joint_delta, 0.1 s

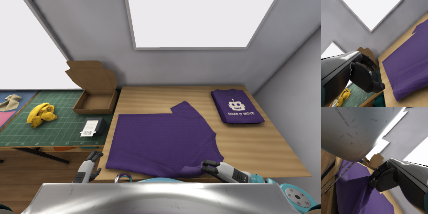R joints -66 54 8 139 -58 16 77, 182 -186 191, 28 41 -87, 49 72 50, 0, tips 17 44 122, 22 56 125, 5 53 124. L joints -58 10 9 126 4 3 10, 222 296 113, 50 0 -87, -87 -1 -50, 52, tips 15 -14 124, 21 -80 125, 4 -80 125. Torso joints 399. Base. Head 0 52. Camera 115 0 689, 62 0 -79, 0 -100 0

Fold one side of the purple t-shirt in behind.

R506509482507493482503500t503532481i497474486m499490495 L500500500500500500500501t500500500i500500500m500500500 B500500500
